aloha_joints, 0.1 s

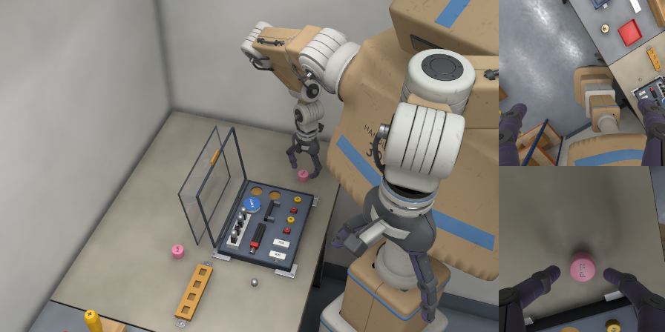R joints -24 68 -99 92 36 -21 -19, -139 -465 41, 0 0 -100, -15 99 0, 50, tips 0 -34 146, 0 33 146. L joints 159 -8 -147 70 -62 84 -118, 377 143 666, 2 0 -100, 0 -100 0, 126, tips 0 75 146, 0 -74 147. Torso joints 711. Base. Camera 766 337 1275, -46 -53 -71, -75 66 -1
[2.783, -0.144, -2.563, 1.219, -1.080, 1.474, -2.061, 1.00, 0.000, 0.075, 0.146, 0.000, -0.074, 0.147, -0.424, 1.188, -1.730, 1.600, 0.626, -0.373, -0.330, 0.40, 0.000, -0.034, 0.146, 0.000, 0.033, 0.146, 0.711, 0.000, 0.000, 0.000]

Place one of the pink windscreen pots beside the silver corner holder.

[2.783, -0.144, -2.563, 1.219, -1.079, 1.474, -2.061, 1.00, 0.000, 0.075, 0.146, 0.000, -0.074, 0.147, -0.412, 1.157, -1.720, 1.551, 0.598, -0.364, -0.310, 0.35, 0.000, -0.032, 0.146, 0.000, 0.030, 0.146, 0.711, 0.000, 0.000, 0.000]
